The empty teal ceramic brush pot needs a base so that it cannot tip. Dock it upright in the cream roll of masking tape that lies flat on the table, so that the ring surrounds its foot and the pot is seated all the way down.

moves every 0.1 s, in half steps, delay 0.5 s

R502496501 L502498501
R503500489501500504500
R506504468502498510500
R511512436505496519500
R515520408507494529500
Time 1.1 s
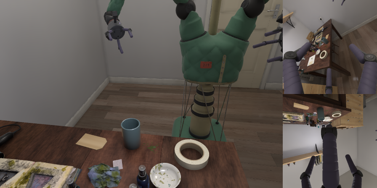C529 R475551474529540413578543545102e505455546 L617551427403525497502519598102e690462475

R518526389511492536500
R518528380514490540500
R518528378515488544500
R518530378515486544500
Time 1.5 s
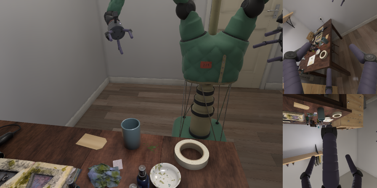C529 R475552471528542414577545546102e505455546 L617551427403525497502519598102e690462474

R518532380517484543500
R517532383519482543500
R517534383519480543500
R515536383520480540500
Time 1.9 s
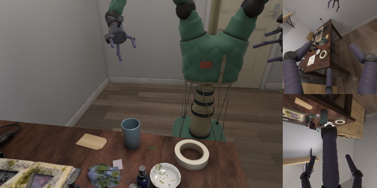C529 R478557452523552418564555553102e506456538 L617551427403525497502519598102e690462474

R517540383520478538500
R517546383521478536500
R516552381521476536500
R514560381521474534500
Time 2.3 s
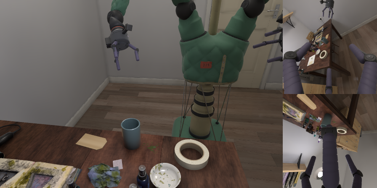C529 R481563432517565426543563565102e506458527 L617551427403525497501519598102e690462475

R514568388520474530500
R511572403519478526500
R508568424515484519500
R505558445509490512500
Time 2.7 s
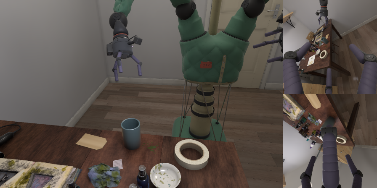C529 R483571412511577437519560577102e506464511 L617551427403525497501519598102e690462475

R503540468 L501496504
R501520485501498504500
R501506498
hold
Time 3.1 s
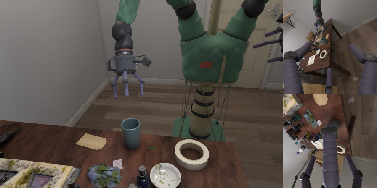C529 R485583393506585448498552585102e508477493 L617551427403525497501519598102e690461475

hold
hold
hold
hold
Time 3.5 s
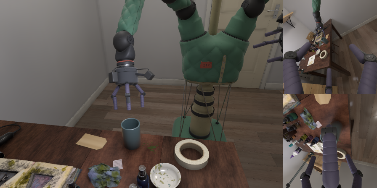C529 R486589387504587451493549587102e509486485 L617551427403525497501519598102e690461475

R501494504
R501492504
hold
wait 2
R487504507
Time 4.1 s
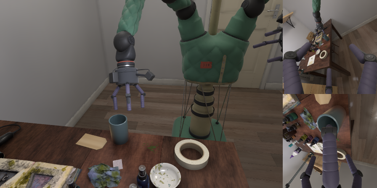C529 R486590387504587451492549587102e509487484 L617551427403525497502519598102e690461475

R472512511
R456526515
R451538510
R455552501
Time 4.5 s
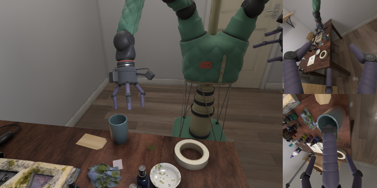C529 R486589387504587451492549587102e509486485 L617551427403525497502519598102e690461475

R465560490
R477560483
R489554480
R497540480
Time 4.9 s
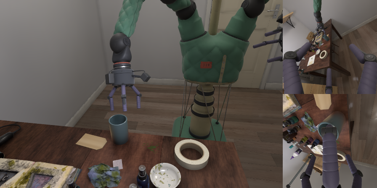C529 R481592388504587451492549587102e507488485 L617551427403525497502519598102e690461475

R501530485
R502516491
hold
hold
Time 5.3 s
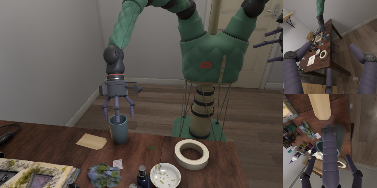C529 R475603387504587451493549587102e505499483 L617551427403525497501519598102e690461475

R500494502500500500463
hold
hold
hold
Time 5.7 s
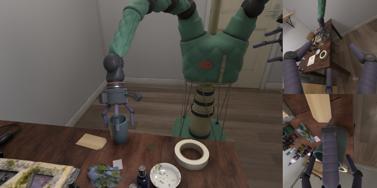C529 R475608384504587451493549587102e505507480 L617551427403525497502519598102e690461475

hold
hold
R500494502
R500482502
R500466502
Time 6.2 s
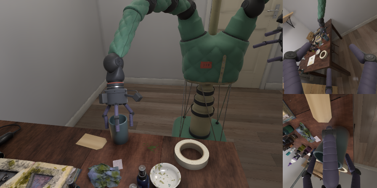C529 R475608384504587451493549587089e505507480 L617551427403525497502519598102e690461475

R500440502
R502424501
R502424501
R502436501
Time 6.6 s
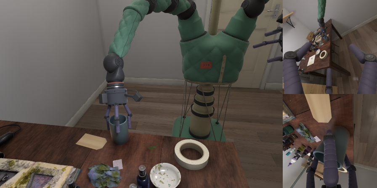C529 R475608384504587451493549587076e505507480 L617551427403525497502519598102e690461475

R500458502
hold
hold
hold
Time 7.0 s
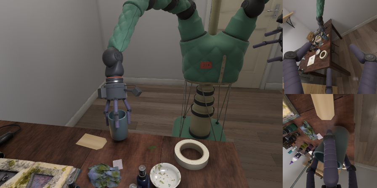C529 R475601384504587451493549587076e506502481 L617551427403525497502519598102e690461475

R519494495500502500500
R540494488500504500500
R569492477500506500500
R587492468500506500500
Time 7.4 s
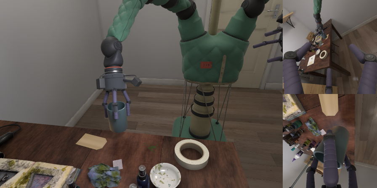C529 R475593384504587451493549587076e506496482 L617551427403525497502519598102e690461475

R602492463498508500500
R611492458498510500500
R619496457500510500500
R621496454500512500500
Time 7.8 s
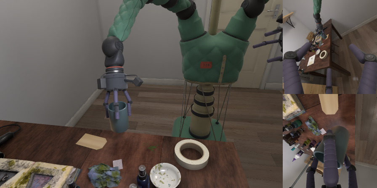C529 R477593383504587451493549587076e507496482 L617551427403525497502519598102e690461475

R621498454500512500500
R621502456500512498500
R619504457500510498500
R615508457498510500500
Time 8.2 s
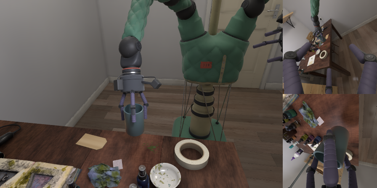C529 R493593376501587451497549587076e514492478 L617551427403525497502519598102e690461475

R602512461498508500500
R587518468
R565520478
R546520485
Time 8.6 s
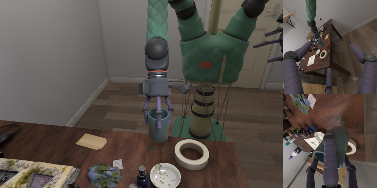C529 R513593368498587451503549587076e525492471 L617551427403525497502519598102e690461475

R525512494
hold
hold
hold
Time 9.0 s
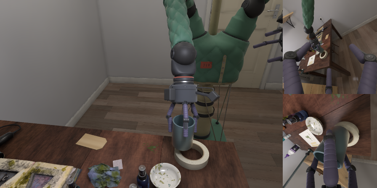C529 R531596361496587451508549587076e536496466 L617551427403525497501519598102e690461475

hold
R499496502
R499498504
R501500506
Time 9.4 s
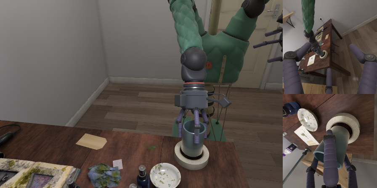C529 R537599359496587451508549587076e539500463 L617551427403525497501519598102e690461475

R503506505
R503514505
R501522504
R499528504
R499528504
R501522504
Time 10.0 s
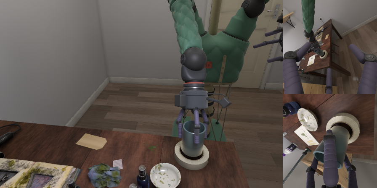C529 R537600359496587451508549587076e539500463 L617551427403525497502519598102e690461475

R500516502
R500512502
R501510504
hold
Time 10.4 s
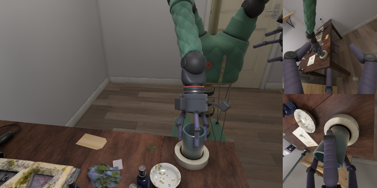C529 R537603359496587451508549587076e540502463 L617551427403525497502519598102e690461475

hold
R500500502500500500518
hold
hold
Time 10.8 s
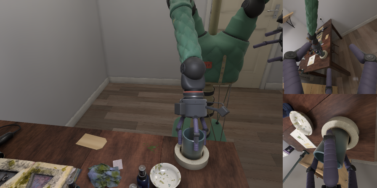C529 R538608359496587451508549587076e540506462 L617551427403525497502519598102e690461475

hold
hold
hold
R499494504500500500508
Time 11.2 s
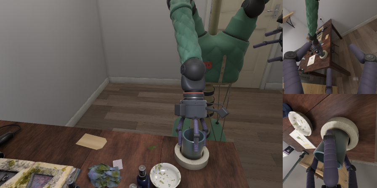C529 R538608359496587451508549587076e540506462 L617551427403525497502519598102e690461475

R499480513
R501462522
R502436534e488432519
R505420544e486412526
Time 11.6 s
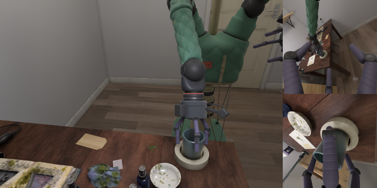C529 R538609359496587451508549587094e540506462 L617551427403525497502519598102e690461475

R504404549e486402536
R505400552
R504400550
R504404549
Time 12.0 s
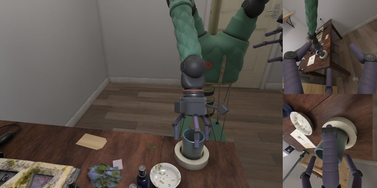C529 R538605361496587451508549587102e539504463 L617551427403525497502519598102e690461475

R504416540
R502434534
R501460522
hold
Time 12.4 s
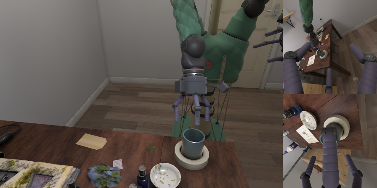C529 R538590369496587451508549587102e537487469 L617551427403525497502519598102e690461475

hold
R500496502
hold
hold
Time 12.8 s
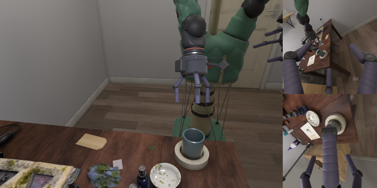C529 R539577375496587451508549587102e536474476 L617551427403525497502519598102e690461475

hold
hold
hold
hold
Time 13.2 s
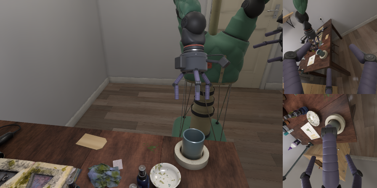C529 R539575376496587451508549587102e536473478 L617551427403525497502519598102e690461475

hold
hold
hold
hold
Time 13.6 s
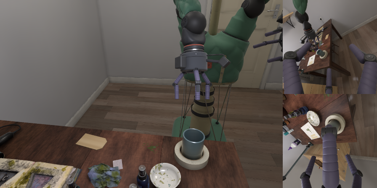C529 R539575376496587451508549587102e536472478 L617551427403525497502519598102e690461475

hold
hold
hold
hold
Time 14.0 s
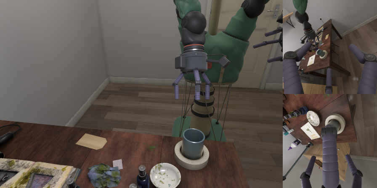C529 R539575376496587451508549587102e536472478 L617551427403525497502519598102e690461475

done
